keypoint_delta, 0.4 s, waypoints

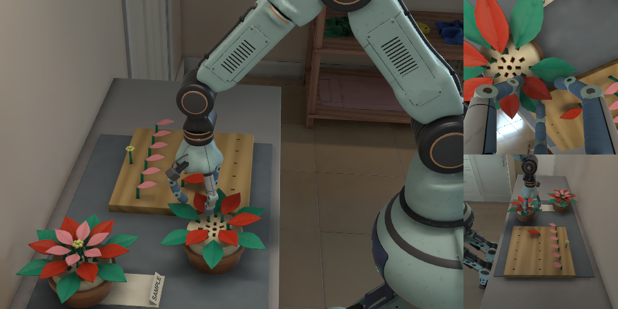R -48 855 1024, 1 100 -3, -46 3 89, 55, tips 0 -40 149, 29 17 147, -29 16 146. Base. Camera 976, 1 59 81, 100 -2 0

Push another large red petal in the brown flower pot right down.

R504499493500500498496499506t500499500i500500500m500500500 B500500500
